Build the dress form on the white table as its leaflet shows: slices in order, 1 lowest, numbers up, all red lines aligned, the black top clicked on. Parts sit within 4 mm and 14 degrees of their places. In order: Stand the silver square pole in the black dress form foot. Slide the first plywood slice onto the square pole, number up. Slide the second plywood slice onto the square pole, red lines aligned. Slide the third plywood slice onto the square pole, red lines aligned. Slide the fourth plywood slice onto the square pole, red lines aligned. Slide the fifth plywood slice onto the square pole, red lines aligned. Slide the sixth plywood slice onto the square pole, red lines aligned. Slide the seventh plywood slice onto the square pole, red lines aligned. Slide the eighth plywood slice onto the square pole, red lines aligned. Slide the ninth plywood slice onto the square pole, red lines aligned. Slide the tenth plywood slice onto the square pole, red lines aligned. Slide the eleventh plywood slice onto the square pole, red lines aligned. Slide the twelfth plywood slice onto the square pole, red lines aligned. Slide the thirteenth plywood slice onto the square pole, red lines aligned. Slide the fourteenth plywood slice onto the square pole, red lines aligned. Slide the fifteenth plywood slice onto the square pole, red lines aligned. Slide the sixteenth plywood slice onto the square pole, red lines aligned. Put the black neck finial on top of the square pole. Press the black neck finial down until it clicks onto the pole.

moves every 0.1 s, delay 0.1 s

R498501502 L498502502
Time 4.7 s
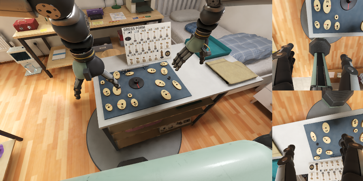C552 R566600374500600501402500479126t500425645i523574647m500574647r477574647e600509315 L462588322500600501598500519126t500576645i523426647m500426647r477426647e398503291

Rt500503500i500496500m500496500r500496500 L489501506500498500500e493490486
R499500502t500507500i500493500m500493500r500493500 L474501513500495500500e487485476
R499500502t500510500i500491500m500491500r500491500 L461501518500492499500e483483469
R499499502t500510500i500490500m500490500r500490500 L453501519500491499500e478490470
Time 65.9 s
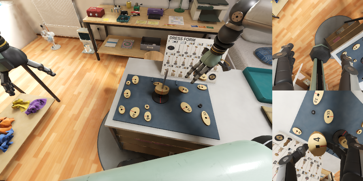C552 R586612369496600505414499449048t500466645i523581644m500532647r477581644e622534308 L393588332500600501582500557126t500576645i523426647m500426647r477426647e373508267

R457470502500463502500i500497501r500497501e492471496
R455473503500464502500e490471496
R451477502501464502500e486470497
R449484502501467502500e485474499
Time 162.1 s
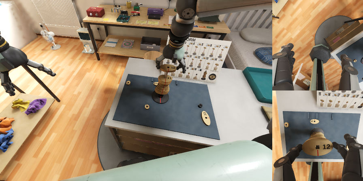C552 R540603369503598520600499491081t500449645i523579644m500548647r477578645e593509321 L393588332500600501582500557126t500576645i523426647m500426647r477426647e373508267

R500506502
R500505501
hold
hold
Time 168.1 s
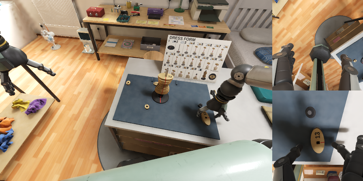C552 R604660328499599490600500492078t500450645i523602630m500545647r477599632e636553288 L393587333500600501582500557126t500576645i523426647m500426647r477426647e373508267

R499505501t500503500m500495500
R499505501t500503500m500495500
R500505501t500503500m500495500
R500505501t500504500m500495500
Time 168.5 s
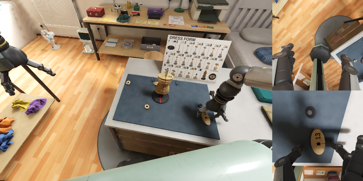C552 R604662328499599490600500492071t500452645i523602630m500541647r477599632e636553288 L393587333500600501582500557126t500576645i523426647m500426647r477426647e373508267

R499505502m500495500
R499504502t500504500m500495500
R500504501t500505500m500495500
R500504501m500495500
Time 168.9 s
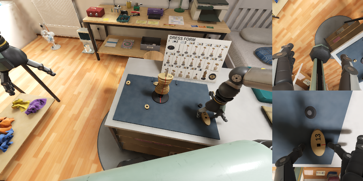C552 R603663328499599490600500492061t500456645i523602630m500535647r477599632e635553289 L393587333500600501582500557126t500576645i523426647m500426647r477426647e373508267

R500504501t500505500m500495500
R499504502t500505500m500494500e507509476
Rt500505500m500494500
Rt500505500m500494500
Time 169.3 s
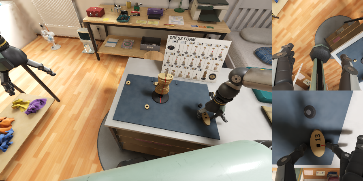C552 R604663328499599490600500492049t500462645i523602630m500529647r477599632e635554288 L393587333500600501582500557126t500576645i523426647m500426647r477426647e373507267

R499502501t500505500m500494500
Rt500505500m500494500
Rt500505500m500494500
Rt500502499m500495498
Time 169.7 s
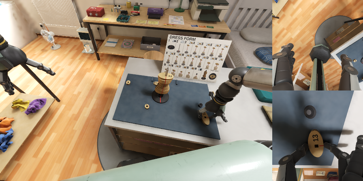C552 R604663328499599490600500492040t500466645i523602630m500524647r477599632e635554288 L393587333500600501582500557126t500576645i523426647m500426647r477426647e373507267

Rt500505499i500496503m500490497r500501499
R499500502t500506498i500494505m500489496r500497502
R497484504500501501500t500508499i500494505m500489497r500494504
R492467507500503500500i500494505r500495504
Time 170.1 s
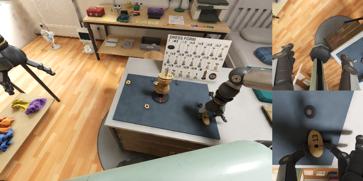C552 R603662328499599490600500492038t500466645i523598633m500522647r477595636e636554287 L393587333500600501582500557126t500576645i523426647m500426647r477426647e373507267

R480459514500510499500i500493505r500497502
R470459521500517499500i500493505
R465462525501524499500i500493504r500499500e498496505 Le491499482
R465465525501528499500i500493504r500497502e497495506
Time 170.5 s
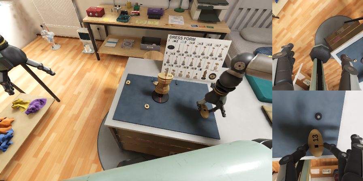C552 R594644334498600492596500474038t500467645i523590639m500522647r477589640e634550293 L393587333499600501582500557126t500576645i523426647m500426647r477426647e373507268

R471467520500526500500i500493504r500495503e498488503
R477468517500523500500i500493504r500495503e500481499
R480468514500523500500i500494503r500498501e499478497
R479461516500526500500r500498501e499475496
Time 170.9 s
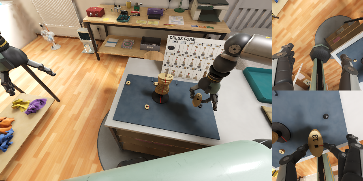C552 R582630342495600494579500439038t500467645i523582643m500522647r477585642e629542300 L393587332500600501582500557126t500576645i523426647m500426647r477426647e373508267

R477455517500529500500e497471496
R476453517500530500500i500498501r500498501e496470495
R475452517500531501500e494470494
R473454519499531501500e491469496
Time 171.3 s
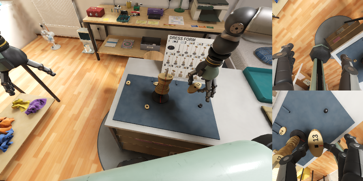C552 R572610348493600497547501412038t500467645i523579645m500522647r477583643e623527304 L393587332500600501582500557126t500576645i523426647m500426647r477426647e373508267

R469460522499531502500e485466499
R462470527499530502500r500498501e480468504
R457481530499526502500e477477510
R456497531499519501500
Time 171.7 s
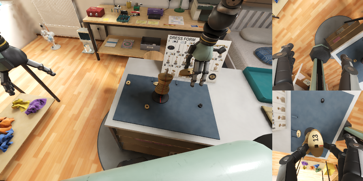C552 R560595357490599500508500400038t500467645i523578645m500522647r477582643e613516309 L393587333499600501582500557126t500576645i523426647m500426647r477426647e373508267

R459509529499513501500
R469514522500506501500
R480512515
R492507508
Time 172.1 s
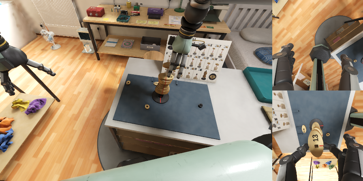C552 R542597368489599500487499401038t500467645i523578645m500522647r477581644e598514320 L393588332500600501582500557126t500576645i523426647m500426647r477426647e374508267

hold
hold
R500501502
R499502502
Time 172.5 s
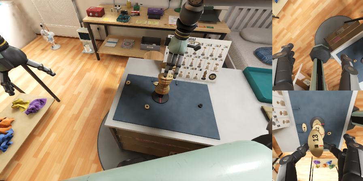C552 R541598369488599501488499401038t500467645i523578645m500522647r477581644e597514321 L393587332500600501582500557126t500576645i523426647m500426647r477426647e373508267

R499503501500501501500
R499505499499502501500
R499506499499502501500
R499506501
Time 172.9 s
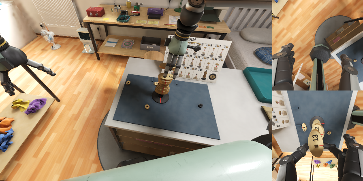C552 R540599368488599501486499401038t500467645i523578645m500522647r477581644e598515321 L393587332500600501582500557126t500576645i523426647m500426647r477426647e373508267

R500507502
R500507502
R500507502
R500507502
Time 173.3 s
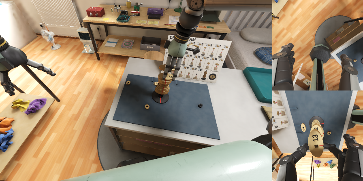C552 R540601368487599501485499401038t500467645i523578645m500522647r477581644e599516321 L393587332500600501582500557126t500576645i523426647m500426647r477426647e373508267

R500506502
hold
hold
hold
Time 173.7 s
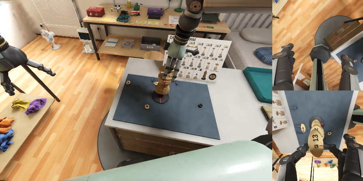C552 R540602368487599501485499401038t500467645i523578645m500522647r477581644e599517322 L393587332500600501582500557126t500576645i523426647m500426647r477426647e373508267

R500515502
R500528502e512505494
R500529502
R500521502
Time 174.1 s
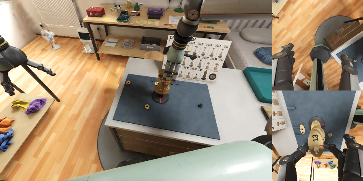C552 R540611368487599500486499401038t500467645i523578645m500522647r477581644e598519323 L393587332500600501582500557126t500576645i523426647m500426647r477426647e373508267

R500512502
hold
R500502501
hold
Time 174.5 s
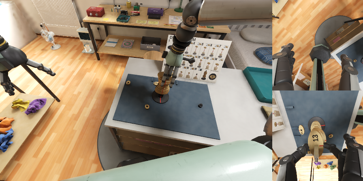C552 R540613368487599501485499401038t500467645i523578645m500522647r477581644e599521324 L393587332500600501582500557126t500576645i523426647m500426647r477426647e373508267

hold
Rt500505499m500492498
R501502503t500502500m500497500
Rt500499500m500501500
hold
Rt500499500m500501500
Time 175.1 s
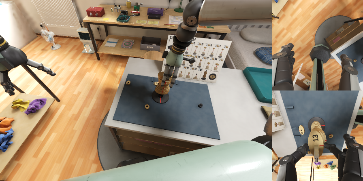C552 R541613368487599501485499401041t500466645i523578645m500524647r477581644e599521324 L393587332500600501582500557126t500576645i523426647m500426647r477426647e373508267

R497500502t500499500
R482492504499503499500t500497500m500503500
R466484507499509499500t500495500m500504500
R457482511497523499500t500497500i500506497m500505500r500505497
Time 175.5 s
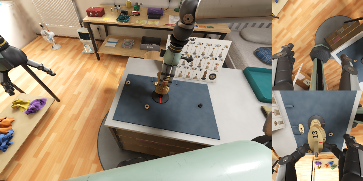C552 R533610369488599501480498402045t500463645i523578645m500527647r477581644e593519326 L393587332499600501582500557126t500576645i523426647m500426647r477426647e373508267

R455485514496536498500t500499500i500514492m500506500r500512492
R460494517495544498500t500501500i500516491r500516489e471493509
R467505520496547498500t500502500i500515490r500513491
R476516523496548498500t500503500i500511491r500509493
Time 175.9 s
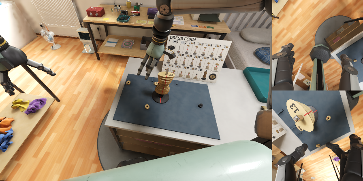C552 R517606375491600500427494432051t500463645i523594636m500532647r477596634e576519333 L393587332500600501582500557126t500576645i523426647m500426647r477426647e374508267

R484525526496549498500t500503500i500508494r500506495
R494529528497549498500i500505496m500500499
R501530527498549497500i500503498r500503498e493511505
R509530526498549497500e498506502
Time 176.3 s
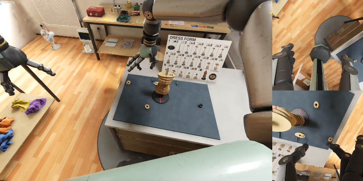C552 R513618385495600500400495500049t500465645i523602629m500532647r477602629e564529339 L393587332500600501582500557126t500576645i523426647m500426647r477426647e373508267

R513530524498548498500e505510502
R518530523499549498500
R520529523499549497500
R522530522500549497500
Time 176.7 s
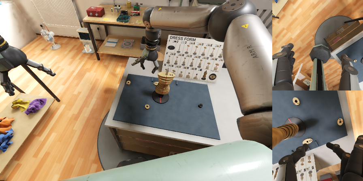C552 R520629394499600499425499566049t500465645i523603629m500532646r477603629e559539341 L393587332500600501582499557126t500576645i523426647m500426647r477426647e373508267

R523531519500549497500e516510500
R524531514501548497500e521506499
R526532507501547497500e528509498
R529537500501541498500 Le493497483
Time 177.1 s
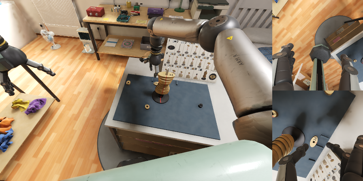C552 R531641399503600499488501599049t500465645i523603629m500532646r477603629e560548342 L393587332500600501582499557126t500576645i523426647m500426647r477426647e374507266

R529539495501531498500
R520535496500517499500
R510530498500506499500
R503516502500501500500
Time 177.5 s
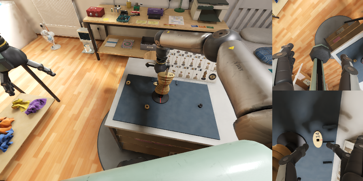C552 R539656396504600499518500598049t500465645i523603629m500532646r477603629e566557342 L393587332500600501582500557126t500576645i523426647m500426647r477426647e373508267

hold
hold
R500503504
hold
R500505503t500502499m500499500
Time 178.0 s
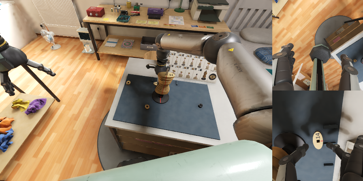C552 R540657396504600499518500598049t500465645i523603629m500532646r477603629e567557342 L393587332500600501582500557126t500576645i523426647m500426647r477426647e373508267

R500511503t500506499m500495500
R500518504t500505500
R501520504t500505500m500495500
R501518504t500504500m500496500
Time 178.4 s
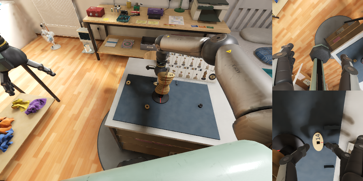C552 R539660396504600499518500598042t500469645i523603629m500529646r477603629e566559342 L393587332500600501582500557126t500576645i523426647m500426647r477426647e373508267

R501513504t500505500m500496500
R501510503t500505500m500496500
Rt500505500m500496500
Rt500501500m500499500
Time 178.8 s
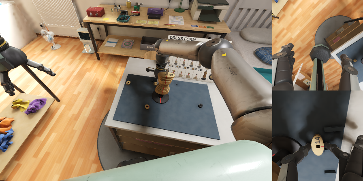C552 R540664396504600499518500598033t500474645i523603629m500525646r477603629e564562341 L393588332500600501582500557126t500576645i523426647m500426647r477426647e373508267

R500505504t500503499i500499501m500494498r500499501
R500502504t500506498i500495504m500489497r500495504
R500485504499497499500i500492506m500490497r500492506
R501466504499491500500r500494505
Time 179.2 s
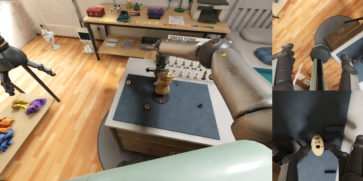C552 R540662395504600499516500599031t500475645i523597633m500523646r477598633e565561341 L393588332500600501582500557126t500576645i523426647m500426647r477426647e373508267

R501455503499477501500t500506499i500494505r500494505
R501454502498463501500i500493504r500493505
R501459503498455501500i500493504e524456493
R501463503497452502500i500493504m500491498r500496503e522457491
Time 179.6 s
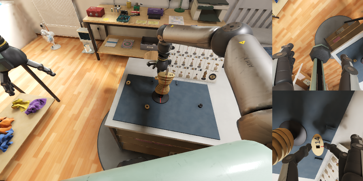C552 R540642396503600500468501595030t500475645i523589639m500523646r477590639e570546341 L393587332500600501582500557126t500576645i523426647m500426647r477426647e373508267

R500465503497451502500i500493504r500495503e521461490
R500466503498451501500e518461489
R501466504499452501500t500506498i500493504r500498501e518460487
R501465503499451502500i500494503r500498501e518461486
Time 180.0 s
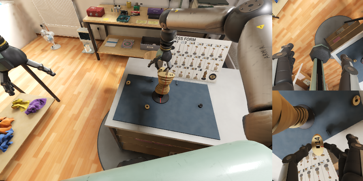C552 R540627396501600500417501556030t500475645i523583643m500523646r477585642e571536339 L393587332500600501582500557126t500576645i523426647m500426647r477426647e373508267

R501465503499452502500e516462485
R500465503500451501500e514461483
R500466503500452501500r500498501
R501465502500452501500e516467482
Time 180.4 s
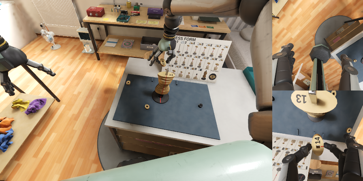C552 R540609395498600500403498477030t500475645i523578645m500523646r477584643e571521335 L393587332500600501582500557126t500576645i523426647m500426647r477426647e373507267

R501466497500452501500e521468480
R501468490501451502500r500498501e526465476
R502477480501452502500e535470473
R502486470501453501500e544477472
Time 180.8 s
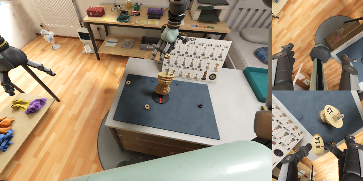C552 R540596390495600500442498418030t500475645i523578645m500523646r477582644e576511329 L393587332500600501582500557126t500576645i523426647m500426647r477426647e374508267

R502498461501459501500e550483470
R502507458501468501500e549487470
R502511465500481501500
R501509477
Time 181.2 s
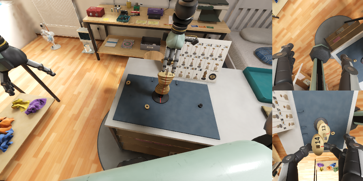C552 R540597373494600501487500401030t500475645i523578645m500523646r477582644e590508322 L393587332500600501582500557126t500576645i523426647m500426647r477426647e373508267

R500506489
hold
hold
hold
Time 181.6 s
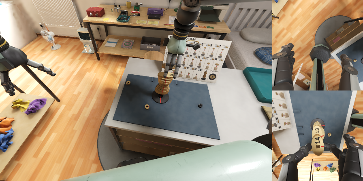C552 R541598369493600500487499401030t500475645i523578645m500523646r477582644e592508320 L393588332500600501582500557126t500576645i523426647m500426647r477426647e373508267

hold
hold
R501502502
hold
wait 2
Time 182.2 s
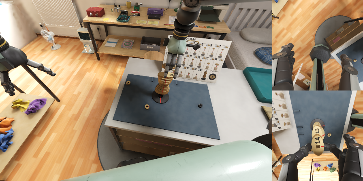C552 R541598369493600500487499401030t500475645i523578645m500523646r477582644e592508321 L393587332500600501582500557126t500576645i523426647m500426647r477426647e373508267

R500502502
R500504502499500500500
R500507502
R500508503499500501500
R500507503e517504492
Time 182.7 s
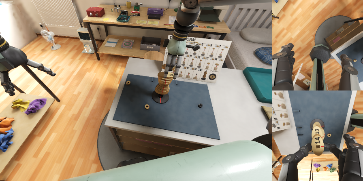C552 R541600369493600499487498401030t500475645i523578645m500523646r477582644e592510321 L393588332500600501582500557126t500576645i523426647m500426647r477426647e373508267

R500507502e517505492
R500507502e516503492
R500507502e515501492
R500505502
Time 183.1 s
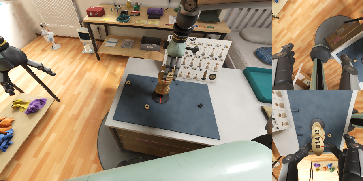C552 R541602369493600499487498401030t500475645i523578645m500523646r477582644e593513322 L393587332500600501582500557126t500576645i523426647m500426647r477426647e373508267

hold
R499502502
hold
hold
R500512502
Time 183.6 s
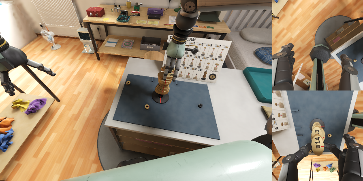C552 R541603369493600499487498401030t500475645i523578645m500523646r477582644e594513323 L393587332500600501582500557126t500576645i523426647m500426647r477426647e373508267

R500522502
R501522502
R501517502
R500510502e515503492
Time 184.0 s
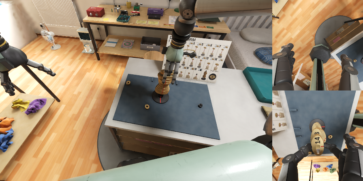C552 R541610369493600499487498401030t500475645i523578645m500523646r477582644e594517324 L393588332500600501582500557126t500576645i523426647m500426647r477426647e373508267

Re514500491
hold
hold
hold
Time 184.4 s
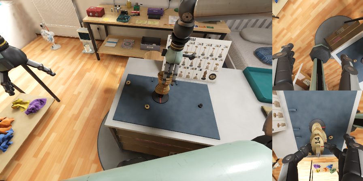C552 R541611369493600499487498401030t500475645i523578645m500523646r477582644e594518325 L393587332500600501582500557126t500576645i523426647m500426647r477426647e373508267

hold
Rt500503500m500495499
R501502502t500499500m500499500
Rm500501500
hold
Rt500499500m500501500
R497500502m500501500
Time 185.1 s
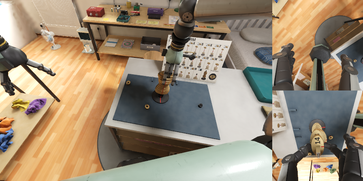C552 R541611369493600499487498401034t500474645i523578645m500525647r477582644e595518325 L393587332500600501582500557126t500576645i523426647m500426647r477426647e373508267

R483492504t500495500i500502499m500505500r500501499
R467485507t500492500i500513493m500508500r500511493
R453485512500501501500i500516491r500514492
R446491516501503502500t500495500i500516490r500515490
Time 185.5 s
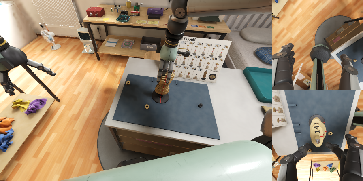C552 R529606371492600499487498401046t500468645i523588640m500532647r477590639e585516328 L393587332500600501582500557126t500576645i523426647m500426647r477426647e373507267

R447508521501504503500i500513491r500511492
R453527524501504503500i500509493r500507494
R462540526501504504500r500504496e479516512
R467546527501504504500i500503497r500502498
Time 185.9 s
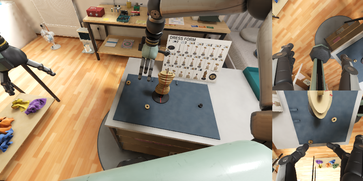C552 R509614380488599501481499402050t500466645i523601631m500533647r477599632e569522336 L393587332500600501582500557126t500576645i523426647m500426647r477426647e374507267

R469549527501504504500
R470550527502504504500r500503498
R471551527502504504500r500504496
R472551527501504504500r500503497
